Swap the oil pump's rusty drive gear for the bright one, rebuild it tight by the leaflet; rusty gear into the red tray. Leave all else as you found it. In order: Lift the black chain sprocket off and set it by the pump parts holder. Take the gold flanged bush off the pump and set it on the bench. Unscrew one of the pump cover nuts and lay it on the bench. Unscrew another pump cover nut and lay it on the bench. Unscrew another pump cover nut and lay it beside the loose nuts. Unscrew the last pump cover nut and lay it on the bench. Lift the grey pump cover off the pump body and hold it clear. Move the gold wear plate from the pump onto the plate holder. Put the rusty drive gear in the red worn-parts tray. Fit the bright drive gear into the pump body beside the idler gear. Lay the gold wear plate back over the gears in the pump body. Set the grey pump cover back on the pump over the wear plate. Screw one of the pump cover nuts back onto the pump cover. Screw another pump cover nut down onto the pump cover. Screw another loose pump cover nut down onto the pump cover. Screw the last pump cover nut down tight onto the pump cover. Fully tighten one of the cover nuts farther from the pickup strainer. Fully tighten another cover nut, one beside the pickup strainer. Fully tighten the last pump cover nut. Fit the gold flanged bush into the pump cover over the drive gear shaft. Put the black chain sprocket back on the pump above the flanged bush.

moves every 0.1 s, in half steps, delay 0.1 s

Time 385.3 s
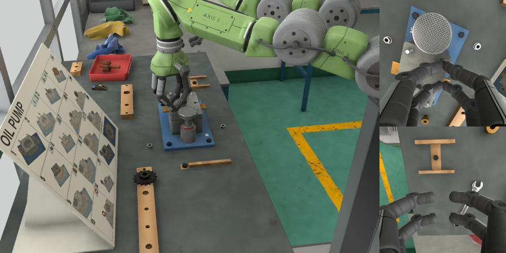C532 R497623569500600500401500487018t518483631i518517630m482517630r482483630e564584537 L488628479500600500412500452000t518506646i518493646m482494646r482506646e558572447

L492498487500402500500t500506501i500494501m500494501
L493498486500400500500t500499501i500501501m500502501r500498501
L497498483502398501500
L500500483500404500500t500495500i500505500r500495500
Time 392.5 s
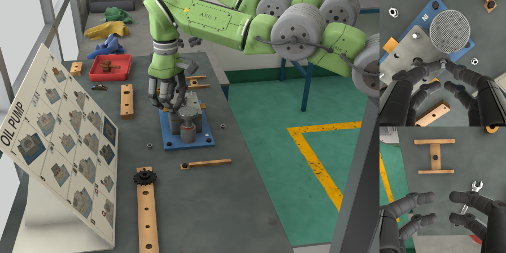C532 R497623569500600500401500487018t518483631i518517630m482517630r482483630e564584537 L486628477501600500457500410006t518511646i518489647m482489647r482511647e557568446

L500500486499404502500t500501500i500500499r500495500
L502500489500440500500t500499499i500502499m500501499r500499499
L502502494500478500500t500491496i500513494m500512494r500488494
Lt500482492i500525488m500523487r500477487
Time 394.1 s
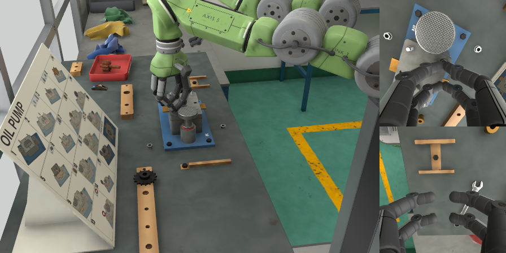C532 R497623569500600500401500487018t518483631i518517630m482517630r482483630e564584537 L488628479500600499412500453000t518507646i518493646m482495645r482505645e558572446

L496500495502460501500t500504501i500496500m500494501r500506501
L491498492500420500500t500506501i500494500m500493501r500507501
L491498489500402500500i500494501
L493498486500400500500t501500501i500501501m500501501r500499501
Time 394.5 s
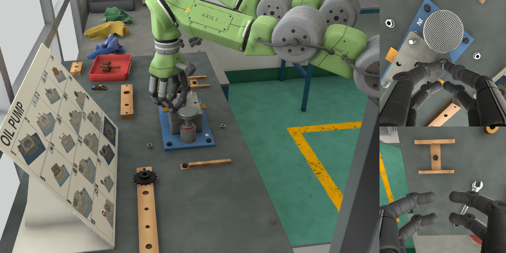C532 R497623569500600500401500487018t518483631i518517630m482517630r482483630e564584537 L487628478500600500433500425004t518510646i518490646m482490646r482510646e557570446

L497500483500398500500t501496501m500504501r500496501
L500500483499406502500t500495500
L502500489499442502500t500494500m500505500r500495500
L504502498500488500500t500494498i500508497m500508497r500492497
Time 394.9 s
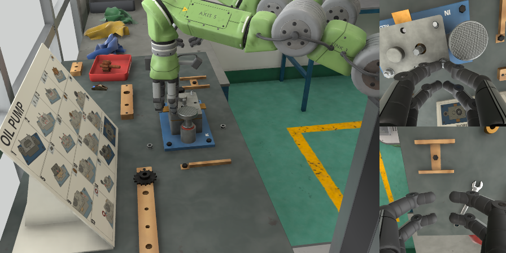C532 R497623569500600500401500487018t518483631i518517630m482517630r482483630e564584537 L485628475500600499499499400000t518507647i518491647m482493647r482508647e557566445

L504502505500542500500t500492496i500513494m500512494r500488494
L507502512500582500500t500492496i500514494m500513494r500487494
L510502514500600500500t500491495i500515493m500514493r500486493
L511502512501606498500t500490495i500516493m500515493r500485493
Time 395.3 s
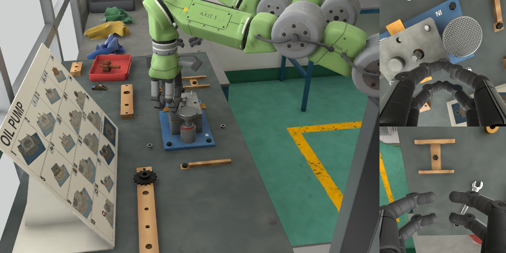C532 R497623569500600500401500487018t518483631i518517630m482517630r482483630e564584537 L486628477500600499454499411000t518506646i518493646m482494646r482506646e557569446

L512502511501606498500t500489495i500517492m500516492r500484492
L513502509502598501500
L511502505502562501500t500493496i500513494m500511494r500489494
L504500501500516500500t500500499i500503498m500501498r500499498
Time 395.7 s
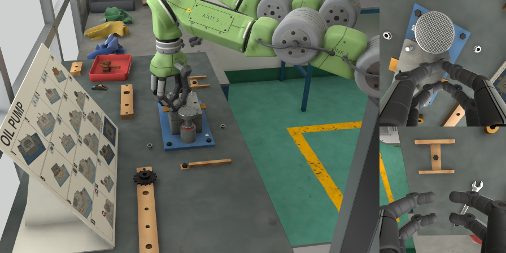C532 R497623569500600500401500487018t518483631i518517630m482517630r482483630e564584537 L488628479500600500411500455000t518506646i518493646m482495646r482506646e558572446

L498500496500462500500t500505500i500496500m500494500r500506500
L491500492502420501500t500506501i500495501m500494501
L492498487502402501500t500506501i500495501m500495501r500505501
L494498484500398500500t500502501i500502501m500502501r500498501
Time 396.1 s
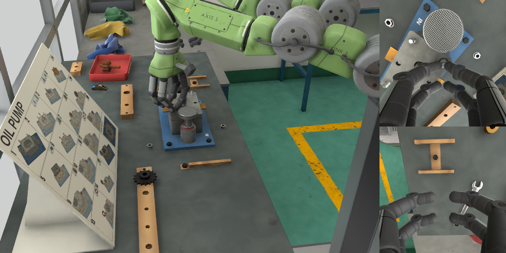C532 R497623569500600500401500487018t518483631i518517630m482517630r482483630e564584537 L486628478500600500433500425005t518510646i518490647m482490646r482510646e557570446

L497500483500398500500i500505500m500505500
L500500483500406500500i500506500r500495500
L502500489500442500500t500498499i500502499m500502499r500498499
L502502497500488500500t500492497i500511495m500509496r500491496
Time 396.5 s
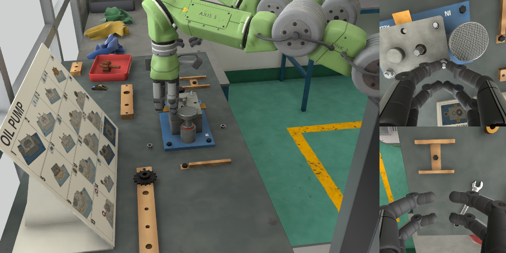C532 R497623569500600500401500487018t518483631i518517630m482517630r482483630e564584537 L486628475500600500497500400004t518512647i518492648m482493647r482508647e557567445

L502502504500542500500t500491496i500512494m500510495r500489495
L505500511500582500500t500492497i500512495m500511495r500489495
L509500511499600502500t500493498i500512495m500512495r500488495
L510500510501604503500t500492497i500514494m500513494r500487494
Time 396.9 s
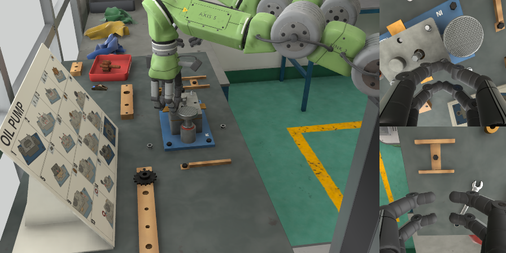C532 R497623569500600500401500487018t518483631i518517630m482517630r482483630e564584537 L486628477500600500453500412000t518507646i518494646m482495646r482506646e557569446

L513502509500604500500i500515493m500514493r500486493
L513502506500596500500t500492496i500516492
L508502503500560500500t500495497i500511494m500509495r500490495
L503500499500514500500t500501500i500502498m500500499r500499499
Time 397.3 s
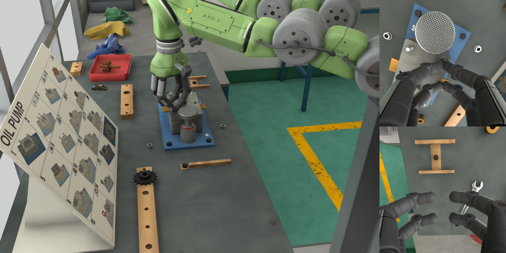C532 R497623569500600500401500487018t518483631i518517630m482517630r482483630e564584537 L488628479500600499410500456000t518507646i518493646m482495646r482506646e558572447

L496500495502460501500t500505501i500495500m500494501r500505501
L491498492502420501500t500505501i500494500m500494501r500506501
L492498487500402500500t500506502
L493498486500398500500t500499501i500502501m500503500r500497500
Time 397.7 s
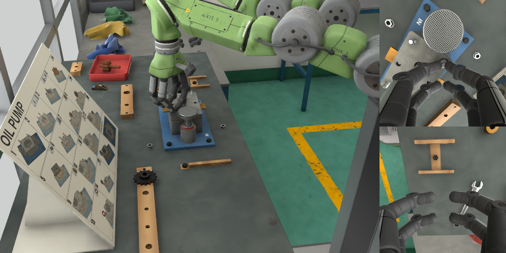C532 R497623569500600500401500487018t518483631i518517630m482517630r482483630e564584537 L486628477500600499441500420007t518512646i518489646m482489647r482511647e557569446

L497500483502398501500t500496500m500505500r500495500
L500500483501406503500t500499500
L502500489500440500500t500498500i500501500
Lt500493497i500509496m500508496r500492496
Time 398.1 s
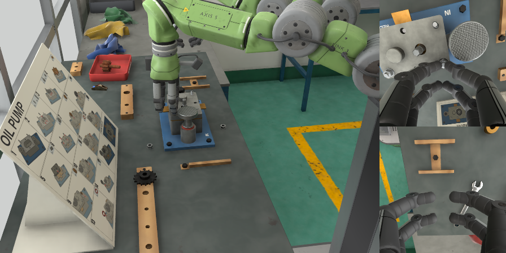C532 R497623569500600500401500487018t518483631i518517630m482517630r482483630e564584537 L486628475500600500499500400003t518510647i518491647m482493647r482507647e557567445

L501500498500496500500t500493497
Lt500493497i500509496m500508496r500491496
Lt500494498i500509496m500509496r500491496
Lt500493497i500510495m500510495r500490495
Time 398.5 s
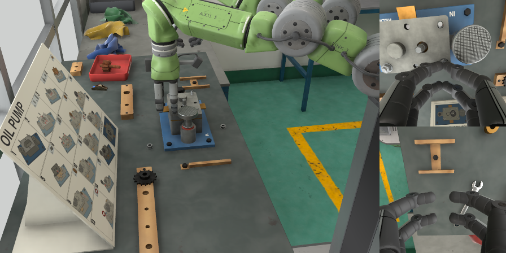C532 R497623569500600500401500487018t518483631i518517630m482517630r482483630e564584537 L485628475500600500501500400000t518507646i518493646m482494646r482506646e557566445

L504502498500504500500t500492497i500512495m500511495r500488495
L503502499500512500500t500492496i500513494m500513494r500487494
L504502505500544500500t500491495i500515493m500514493r500486493
L505502511500582500500
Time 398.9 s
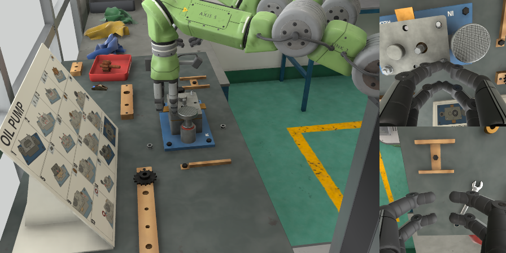C532 R497623569500600500401500487018t518483631i518517630m482517630r482483630e564584537 L485628475500600500494500400000t519507646i518493646m482494646r482505646e557567445

L508502513500600500500t500489495i500517492m500516492r500484492
L511502512500604500500t500488495i500518491m500517491r500483491
L513502509502604501500t500487494i500519490m500519490r500482490
L514502507502596501500i500520490r500481490
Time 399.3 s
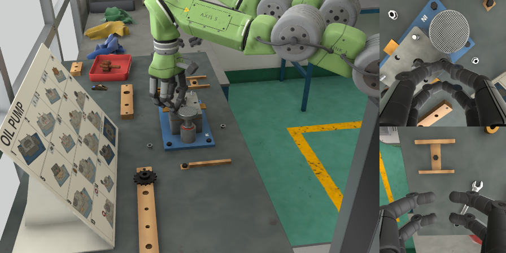C532 R497623569500600500401500487018t518483631i518517630m482517630r482483630e564584537 L487628478500600500424500435000t519506646i518493646m482494646r482505646e557571446

L509500504500560500500t500491496i500514493m500513494r500487494
L504500501500516500500t500499498i500504497m500502498r500498498
L496500495502462501500t500505501i500496500m500494501r500506501
L491500492502420501500t500506501i500495501m500494501r500506501
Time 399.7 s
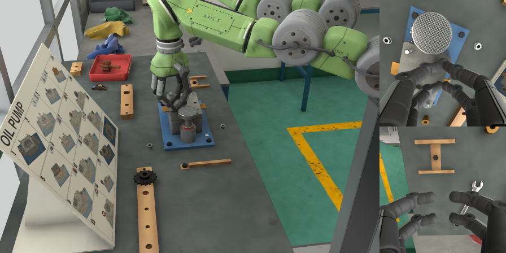C532 R497623569500600500401500487018t518483631i518517630m482517630r482483630e564584537 L488628479500600500412500452000t519507645i518493646m482494646r482506646e558572447

L492498487500400500500t500506502i500495501
L494498484500398500500t500502501i500501501m500502501r500498501
L497500483500398500500i500505500m500505500r500495500
L500500483500406500500
